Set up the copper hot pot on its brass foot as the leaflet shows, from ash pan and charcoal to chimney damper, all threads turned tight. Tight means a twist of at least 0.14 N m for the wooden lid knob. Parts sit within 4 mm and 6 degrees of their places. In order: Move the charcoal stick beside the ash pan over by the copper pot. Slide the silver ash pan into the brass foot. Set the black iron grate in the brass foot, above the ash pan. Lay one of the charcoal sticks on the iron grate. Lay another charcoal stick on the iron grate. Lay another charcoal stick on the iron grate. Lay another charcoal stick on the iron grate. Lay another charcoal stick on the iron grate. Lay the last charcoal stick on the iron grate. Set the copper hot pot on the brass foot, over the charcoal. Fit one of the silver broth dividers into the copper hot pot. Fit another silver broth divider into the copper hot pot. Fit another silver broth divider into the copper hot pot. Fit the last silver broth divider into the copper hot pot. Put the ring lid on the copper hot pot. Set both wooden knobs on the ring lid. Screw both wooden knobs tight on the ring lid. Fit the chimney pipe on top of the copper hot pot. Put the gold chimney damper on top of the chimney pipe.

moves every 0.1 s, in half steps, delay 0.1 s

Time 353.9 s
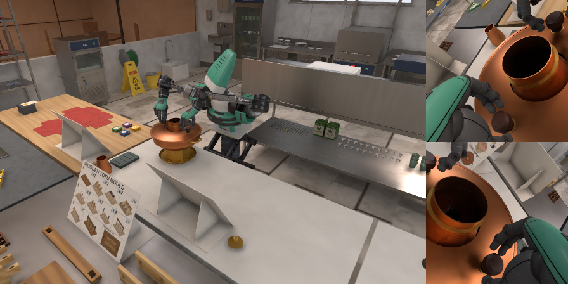C529 R424691665499600502489502401037t515520624i524572625m506573625r490540565l478540558e412660770 L466689634501600501591499542038t515480625i523427625m506427625r490460565l478461558e571646619

R499500501499384499500 L496500499497380500500e420428559
R499500499499382499500 L497498497499380501500
R499500499500382497500 L497498497499382499500e402454563
R500500500500382497500 L500500497499382499500
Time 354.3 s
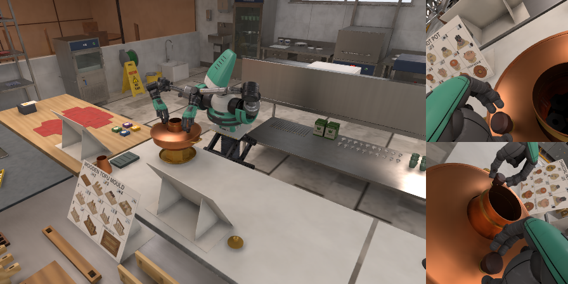C529 R424691666499600500566501425037t515520624i524572625m506573625r490540566l479540559e409663764 L465689634499600501529499596038t515480625i523427625m506427625r490460566l478461559e556633630

R500500500501384499500e500494400 L500502497499382499500e402488557
R500502500501384499500 L501502499499380499500
R501500499501386499500e515492394 L501500499499384499500e414516539
R501500499501418499500 L501500499500420497500
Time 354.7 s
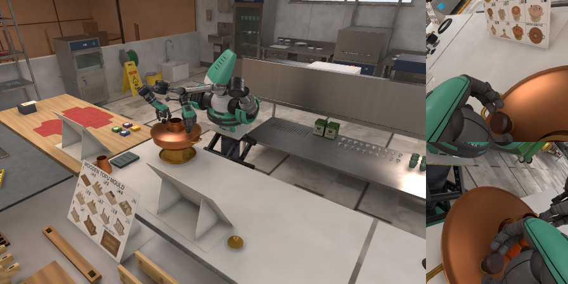C529 R423691666500600499600500497037t515520624i524572625m506573625r490540566l479540559e409662745 L465690634499600500449500586038t515480625i523427625m506427625r490460566l478461559e537629641

R501498499503462500500 L501500501500464497500
L503500503
hold
Rt500502500i500498500m500498500 L500498500500500500500t500497500i500502500m500502500
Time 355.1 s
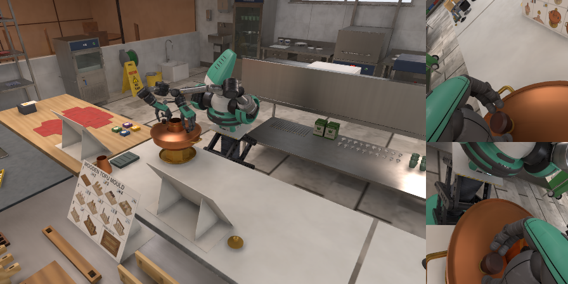C529 R423690666500600500597500523037t515520624i524572625m506573625r490540566l479540559e411662735 L465690634501600500428500570038t515480625i523427625m506427625r490460566l478461559e530632644

R500500500500496500500t500505500i500495500m500495500 L500500500500496500500t500494500i500505500m500505500
R501500501500490500500t500505500m500495500 L501500501500490500500t500494500i500505500m500505500
Rt500505500i500495500m500495500 L503500503500490500500t500494500i500505500m500505500
R501500501500496500500t500505500i500495500m500495500 Lt500494500i500505500m500505500
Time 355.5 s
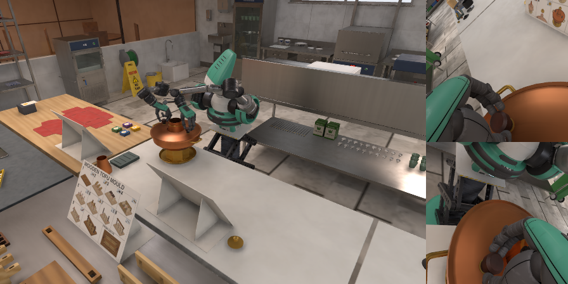C529 R423691666500600500596500527029t515525625i524568625m506569626r490540566l479540559e411662734 L465690634501600500425500567029t515475625i523432625m506431625r490460566l478461559e529632644

Rt500499500i500495500m500499500 Lt500499500i500505500m500500499
Rt500503499i500499499m500498499 Lt500495498i500502499m500502499
R500500500500504500500t501513496i499495498m500494497r500500498l500500499 L500500500500506500500t500486496i499505498m500506497r500500498l501500499
R500500500500514500500t502522494i499492497m500490496r500500497l500500497 L499500501500514500500t501481494i499507497m499509497r500500497l501500497
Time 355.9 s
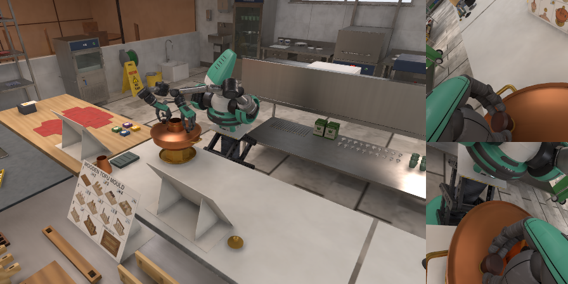C529 R424691666500600500596500528027t515525625i524566625m506567626r490540566l479540559e411662734 L465690634501600500425500566027t516474625i524434626m506432625r490460566l478461559e529632644

R500498500500546500500t502524493i498489497m500489496 L500498500500546500500t501482495i499507498
R501498501499586501500t502522493r500500497e487500576 L501498501501586501500r500500497e558478481
R501498501499610501500m499488496r500500497l501501498 L503496503501610501500t500483495i499507498m500509497r500500497l501499498
R503498503500616500500l501501498e494502609 L501496504500616500500t500480494i499508498m501510497l501499498
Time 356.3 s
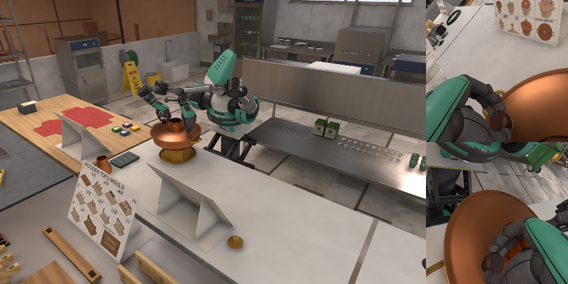C529 R423691666499600500597501476024t515528624i523565625m507567625r490540562l479540556e409662747 L465690634500600501468499595024t516472624i524435625m505433625r490460562l479460556e539629640

R503498500499616499500r500500497l501501498 L501496501500618500500t500478493i498510497r500500497l500499498
R501498499497616500500 L501496501500618500500m500511496l500500498e601524442
R501498499499618501500r500501497l500500498 L503496500500618503500t500477492r500499497l500500498
R501498499499618501500e515492562 L504496501500618503500l500500498e596554443
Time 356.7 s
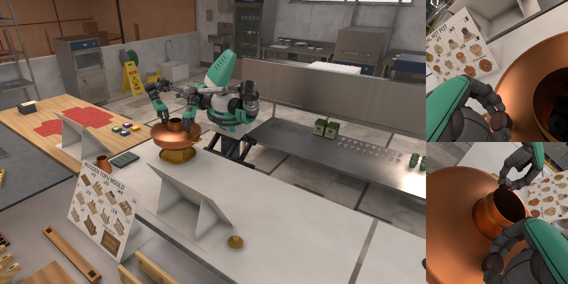C529 R424691666500600501557501418024t515528624i523565625m506567625r490540559l479541554e409663762 L465690634501600500540499592024t516472624i524435625m506432625r490460559l479460553e553631632

R501498499497616500500 L504496499501616501500
R501498499497614500500r500501498l500501498 L504496499501616501500t500478493r499499498l500499499
R501498499499614501500e511460491 L503496497501614501500
R501498499500614500500 L501496496501614501500e515584459
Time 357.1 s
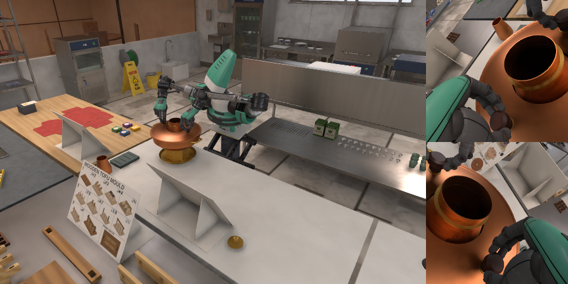C529 R424691665501600500479500402024t515527624i523565625m506567625r490541557l478541552e412661771 L466690635501600500595499533023t516472624i523435625m506432625r490458557l478459552e570644620

R501498499500614500500r500502499 L501498496501614501500
R500498497500614500500e522428423 L501500496503614500500
R500498497501616501500 L501498496503616500500
R499498499501618501500e536432398 L501498499503618500500
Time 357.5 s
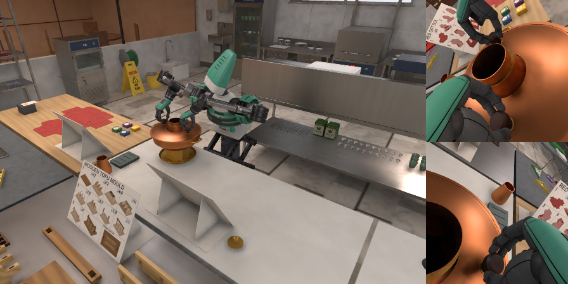C529 R424691665501600499415500447024t515527624i523565625m506567625r490543556l478542551e414649761 L466690634501600499589499454023t516472624i523435625m506432625r490458556l478459551e569659614

R500498500503618500500 L500498500503618500500
R500498500503616500500e541460401 L500498500501616499500e393516515
R501498501501584501500 L500498503503586497500
R501498501501540501500
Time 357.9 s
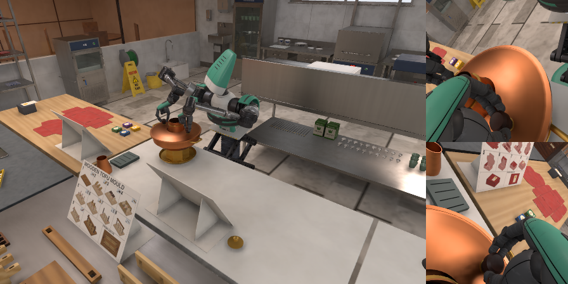C529 R423691665499600500404500529024t515527624i523565625m506567625r490543556l478542551e423637739 L466689633499600500523500403023t516472624i523435625m506433625r490458556l478459551e547666614

L500498506501510499500
Lt499478492r500499499l500500499
L500498503
Rt503519494i499491497m500489495 Lt499480494i499508498m500510497
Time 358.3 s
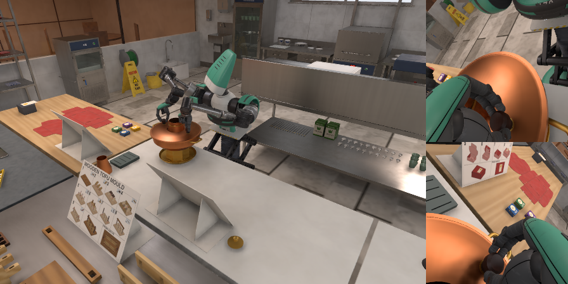C529 R423691665499600500406499533024t515527624i523565625m506567626r490543556l478542551e424637737 L466689634500600500518501402023t516472624i523435625m506433625r490458556l478458551e546666614

R501498501500504500500t501509498i500496499m500495498 L499498501499504499500t499491498i500504499m500505499
R500498500500510500500t500499500i500501500m500500501 L497496503499508499500t500501500i500499500m500499500r500501501l500500501
R497498500500506500500m500501500 L496498501500504500500t500501500
R497498500500494500500t500498500i499502500m500501500 L499498501500494500500t500501500i499498500m500498500
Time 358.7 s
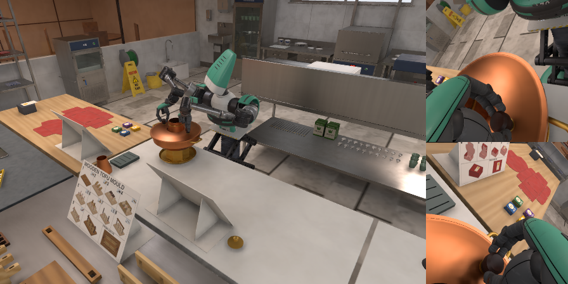C529 R423691665499600500407499537027t514526624i524567625m506569626r490543556l478542551e424637737 L466689634500600500515500401027t517475625i524434625m505432625r490458556l478459551e544666615

R500498500500458500500t500498500i500502500m500502499 L500498500500458500500t499501500i500498500m500497500
R501498501501418499500t500497500i500504500m500504500e474516567 L499500501500416500500t500503500i500496500m500496500e578490484
R503498503501392499500t501496500i500505500m500504500r500498504l500498504 L501500501500390500500t499505500i500494500m500496500r500502502l501501503
R504498504500384500500t501496500i500504500l500499503e463546601 L503496503500384500500t499504500m501498500r500501506e599472496
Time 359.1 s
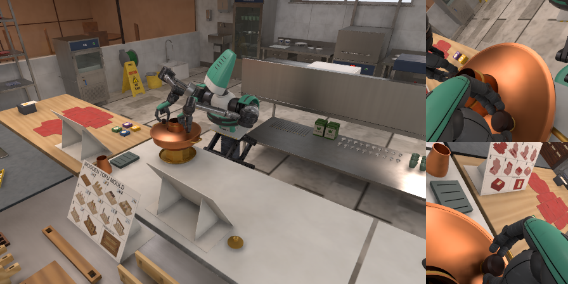C529 R423691665500600501400500499033t514523624i523569625m506571626r490543556l478542551e421639743 L466689634501600500551499414032t516477625i524431625m506429625r490458557l478459551e552665613

R501498504500382500500t501498500r500498507l501498506 L500496503500382503500t499502500i500498500l501502505
R500498503499382499500 L499498501500382503500r500500504l500500503e569454515
R500500503499384499500l500500503 L499500501500384503500r500500502l500500503
R500500503499386499500r500500502l500500502e486562562 L499498501501388501500r500500502l500500502e520434528
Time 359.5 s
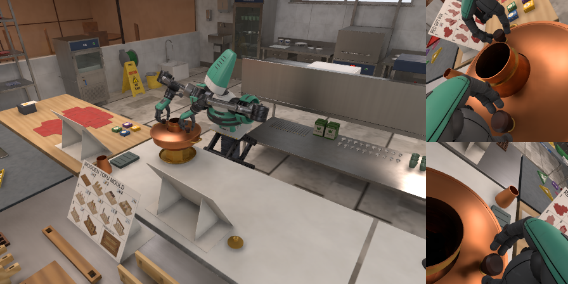C529 R424691665500600501433501426038t515520624i523573625m506573626r490541563l479539557e414650762 L466689634501600500598499480037t515480625i524427625m506427625r490460562l478460556e569658614

R500500503499386499500r500500502l500500502 L499498504500388500500r500500502
R499500501499388499500 L497498503499388501500r500500502
R497500503499388499500r500500502 L497500500497386500500r500500502l501500501e447428543
R497500503499384499500r500499501l500500501 L497500497497384500500
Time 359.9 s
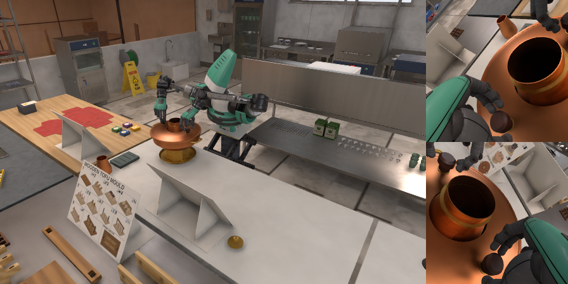C529 R424691666499600501507501400038t515520624i523573625m506573626r490541565l479539559e411661770 L466690635500600501583499555037t515480625i524427625m507427625r490460565l478460558e569645620

R499500501500382497500e488502446 L497498497499382499500e411436559
R500500500500382497500 L499498499499382499500l500501501
R500500500501382499500 L500500497499380499500e400464562
R500500500501382499500 L500500497499380499500
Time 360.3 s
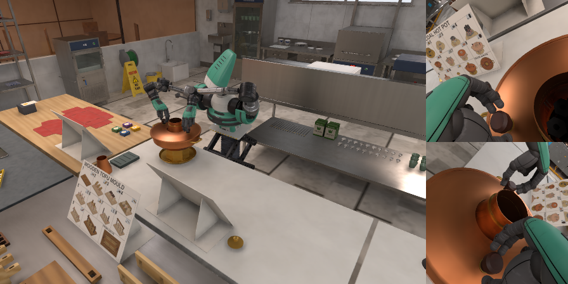C529 R423691666499600500578501437038t515520624i523573625m506573626r490540566l478539560e409662761 L465690634500600501516499599037t515480625i524427625m507427625r490460566l479461559e553633630

R500500497501382499500e506494388 L500500497499382499500
R500502497503382497500 L501502499499382499500
R501500499504406499500e518492414 L501500499499406499500e435514532
R503498500503450500500 L501500501499450499500
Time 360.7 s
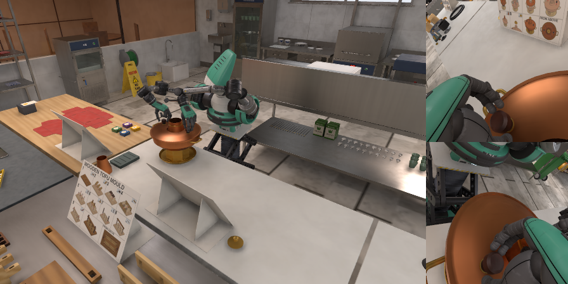C529 R423691666500600499599500514038t515520624i523573625m506573626r490540566l478539560e410662740 L465690634500600500438499578037t515480625i524427625m507427625r490460566l478461560e534632640

hold
L503498503
hold
hold
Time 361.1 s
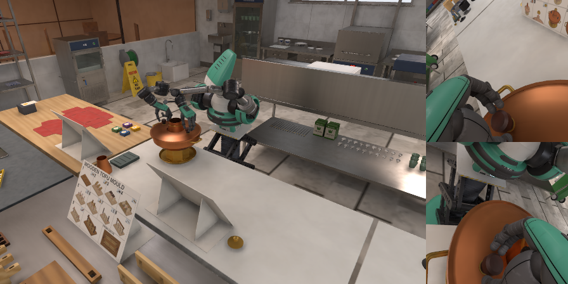C529 R423690666500600500596500527038t515520624i523573625m506573626r490540566l478539560e411661734 L465690634500600500429500570037t515480625i524427625m507427625r490460566l478461560e530633642

hold
R499500499 L500500500
R500500500 L500500500
hold
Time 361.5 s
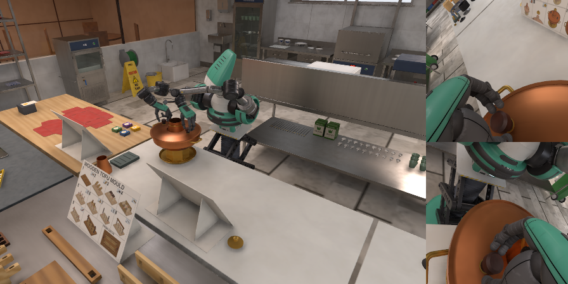C529 R423691666500600500596500526038t515520624i523573625m506573626r490540566l478539560e411661734 L465690634500600500429500570037t515480625i524427625m507427625r490460566l478461560e530633642

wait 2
R500500500500494500500t500505500i500496500m500494499 L500500500500494500500t500494500i500504500m500505500
R500500500500488500500 L501500499500490500500
Ri500495500m500494500 L501500499500492500500t500494500i500504500m500505500
Rt500504500i500495500m500500501 Lt500495500i500504500m500505500
